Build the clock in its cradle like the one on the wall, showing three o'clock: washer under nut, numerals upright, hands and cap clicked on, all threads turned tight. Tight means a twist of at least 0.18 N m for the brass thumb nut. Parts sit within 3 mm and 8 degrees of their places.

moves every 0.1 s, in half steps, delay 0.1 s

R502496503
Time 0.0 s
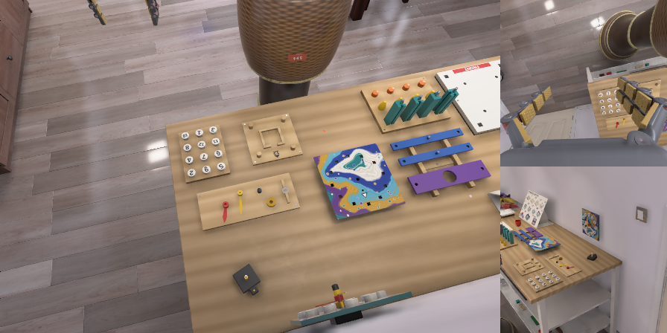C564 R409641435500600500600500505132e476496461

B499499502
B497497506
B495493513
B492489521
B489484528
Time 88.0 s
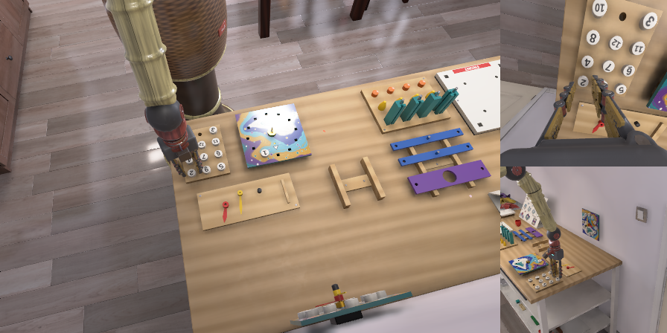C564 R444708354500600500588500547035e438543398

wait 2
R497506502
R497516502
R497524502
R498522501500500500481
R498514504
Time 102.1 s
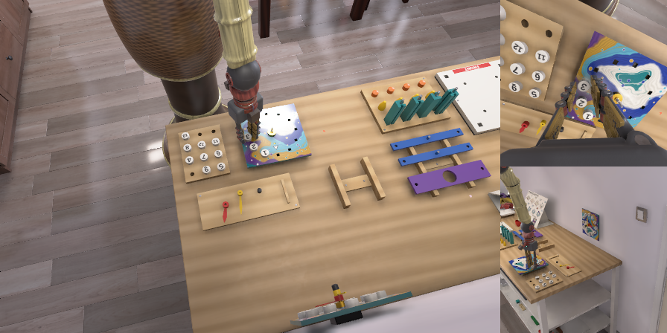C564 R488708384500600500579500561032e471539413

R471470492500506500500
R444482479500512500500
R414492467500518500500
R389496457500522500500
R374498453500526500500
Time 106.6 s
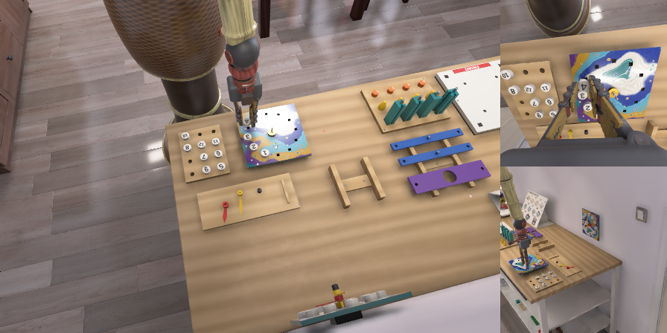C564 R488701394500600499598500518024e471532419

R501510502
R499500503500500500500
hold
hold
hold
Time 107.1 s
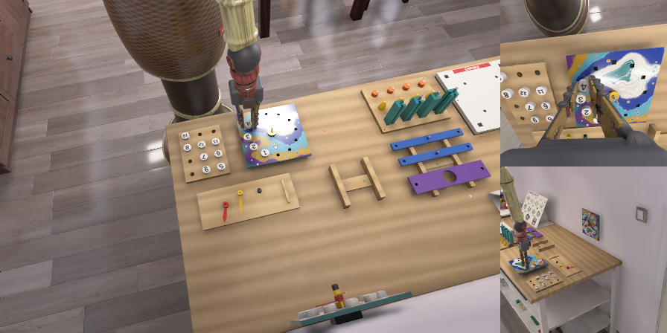C564 R488704394500600500598500518024e473534418

R498498501
hold
hold
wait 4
R499500503500502500500
R499502503
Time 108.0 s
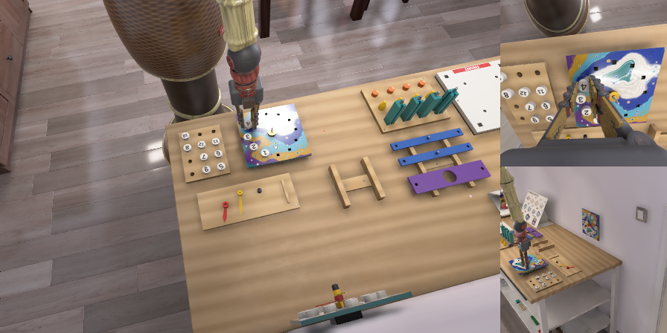C564 R488705394500600500598500518024e473535418

R500506504
R499508503
R499510503
R498508501
R499504503
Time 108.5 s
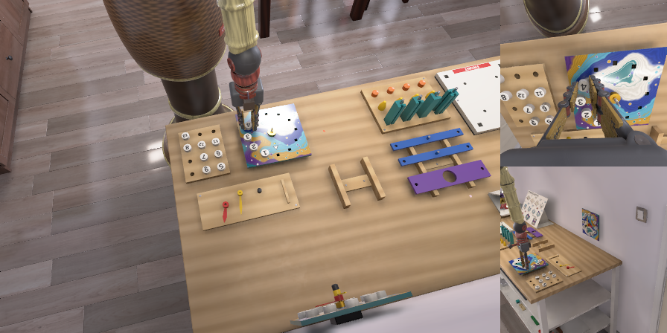C564 R489707395500600500599500517024e473537417

R498500504
hold
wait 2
R498498501500500500510
R498498501500500500508
hold
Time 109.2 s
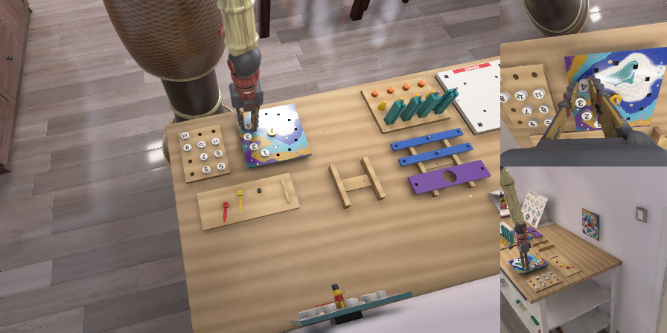C564 R488708395500600500599500517024e474537417

hold
R499496503
hold
hold
hold
R499490503500500500503
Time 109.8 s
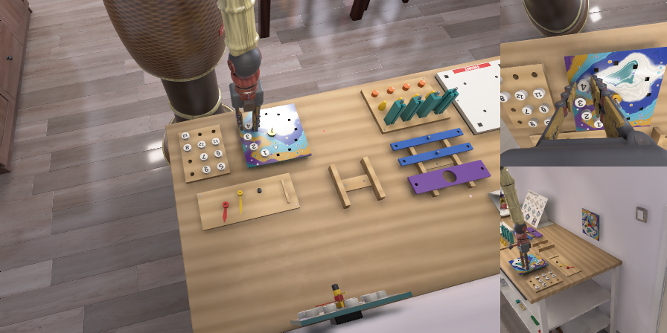C564 R489708395500600500599500517032e474537417

R499478503
R495468496
R487470484
R474478464500498500500
R460490442500496500500
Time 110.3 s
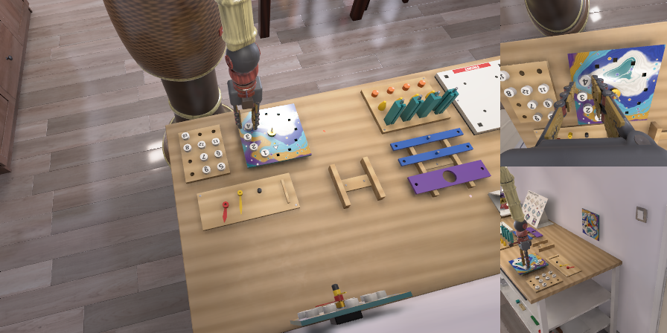C564 R487703393500600500599500517035e472534418

R448496419500496500500
R439498406500494500500
R437496403500494500500
R437494407498494501500
R448500424498494501500
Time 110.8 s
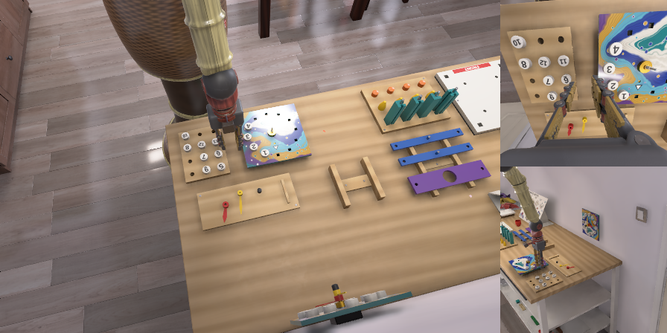C564 R474703371501600501598499521035e460536409

R462508446
R478520469498498501500
R490522485
R497518499
R499508503
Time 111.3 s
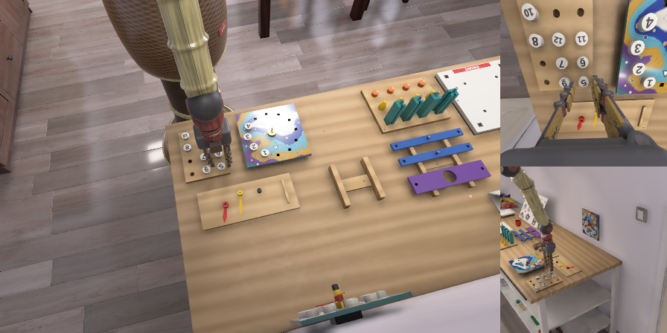C564 R467707360500600501597500524035e453542402

R499502503
hold
hold
hold
R498506501
R497518499
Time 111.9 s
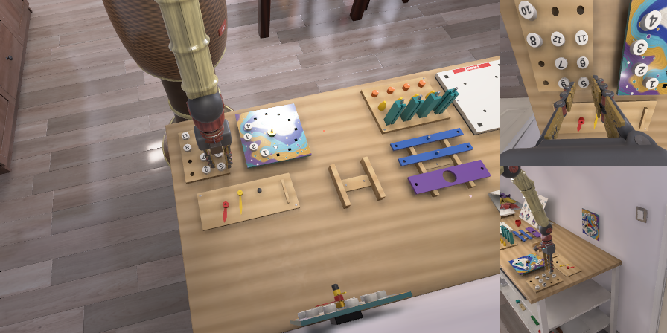C564 R467708360500600500597500524035e454543401

R497526499
R500524500500500500481
R499512503
R499502503
hold
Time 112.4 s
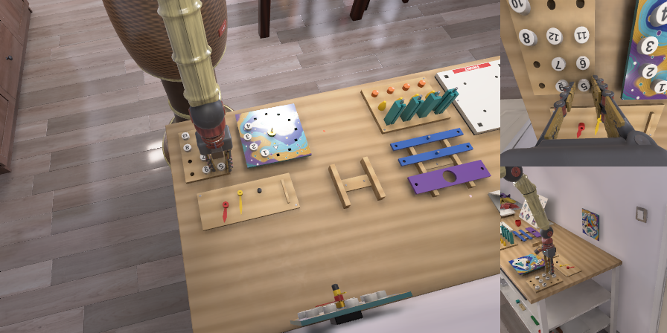C564 R467714360500600500597500524035e454548399

hold
hold
hold
hold
R499494503
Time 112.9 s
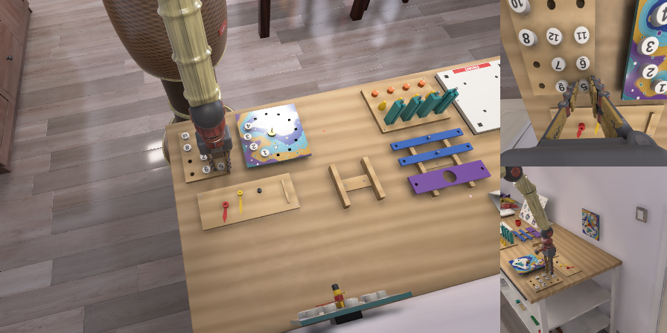C564 R467714360500600500597500524024e454548399

R499480503
R502460506
R511434521499506498500
R524422544500512500500
R543438574500520500500
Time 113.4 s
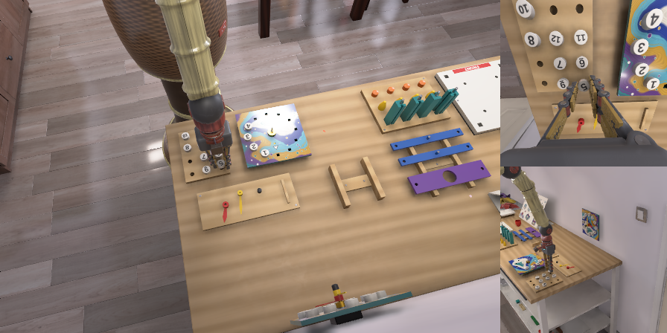C564 R468707361500600500597500522024e454542402

R559466598501526502500
R568490613502530499500
R572496615502532499500
R569498617502532499500
R565498611502530499500
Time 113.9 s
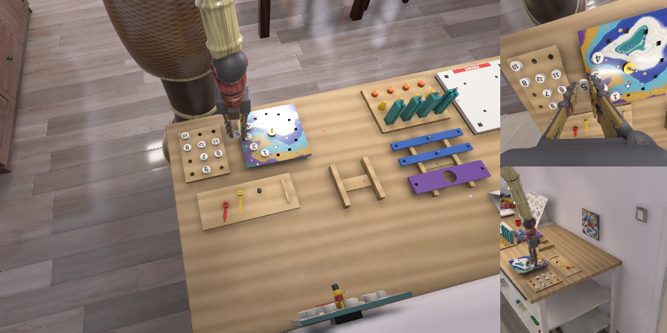C564 R482699384500600499600500500024e465531416

R552504591502524499500
R537512564502518499500
R520522535
R507526515501504497500
R499518503
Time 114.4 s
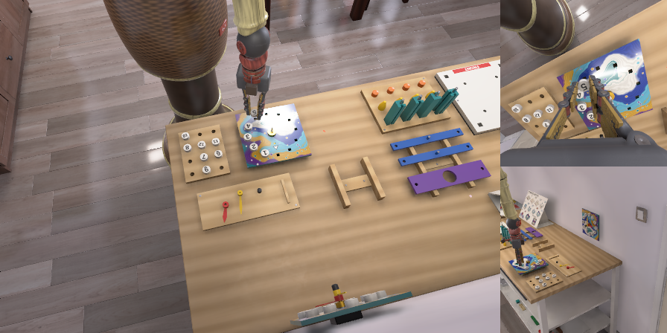C564 R494701403499600499598501482024e477531425

R497508502
hold
hold
hold
hold
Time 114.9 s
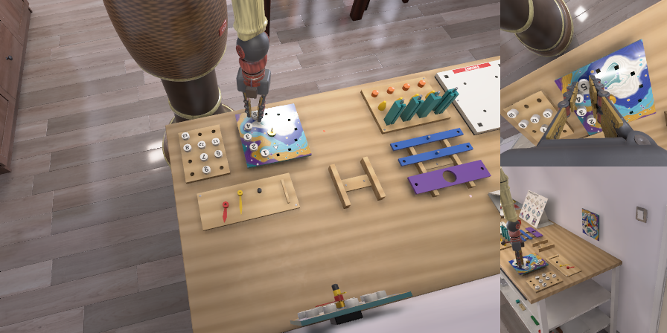C564 R494704403500600500598500482024e478534424

hold
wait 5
R501500502500502500500
R501504502
R501508502
R498510501
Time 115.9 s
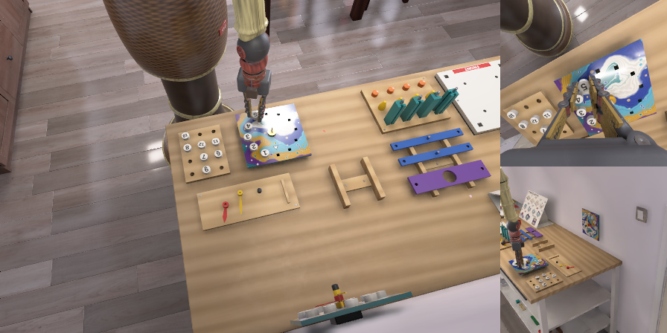C564 R494705403500600500598500481024e478534423

R498510501
R498510504
R499508503
hold
hold
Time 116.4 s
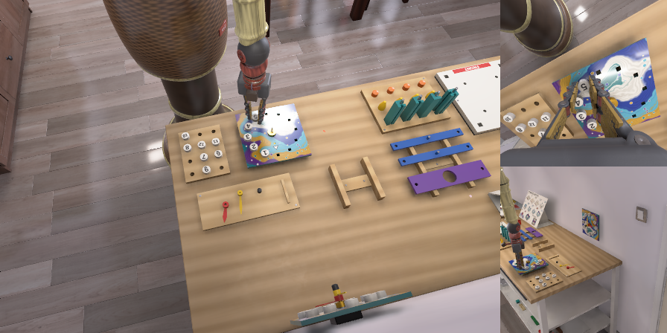C564 R494708403500600500598500481024e479537422

R498498501500500500510
R498498501500500500508
hold
hold
hold
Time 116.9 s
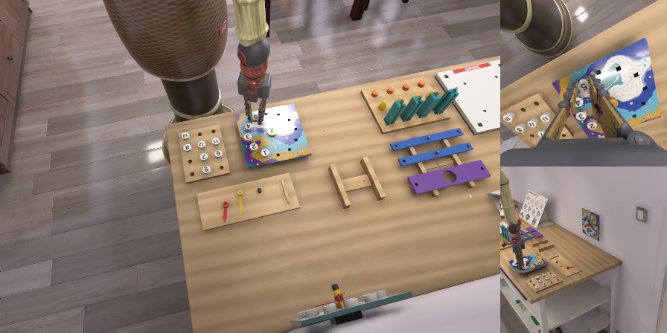C564 R494708403500600500598500481025e479537422

R499496503
R499492503500500500503
R499482503
R496470500
R487468492
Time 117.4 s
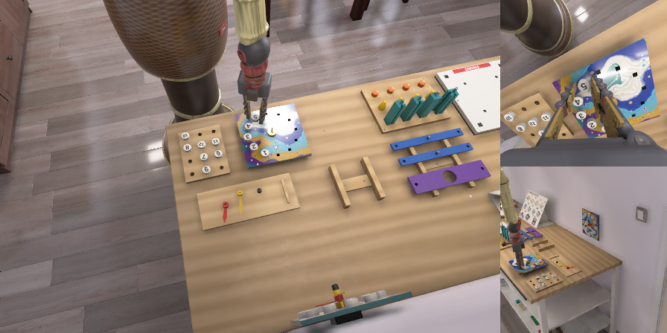C564 R494707403500600500598500481032e479536423

R476476477
R456488454500502500500
R436494434
R419498419500504500500
R412496412
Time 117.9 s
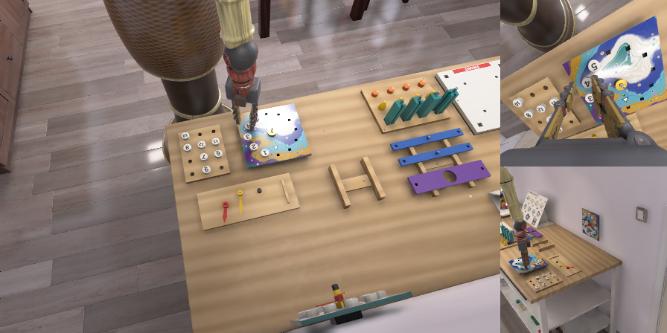C564 R484703393500600500598500480035e471533419

R410496413498504501500
R419496419
R438506438498502501500
R458514458
R478522481
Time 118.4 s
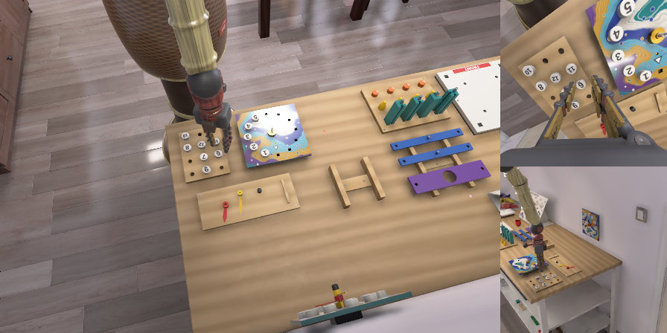C564 R466704373501600501597499477035e454535408

R491520494
R497516502
R498506501
hold
hold
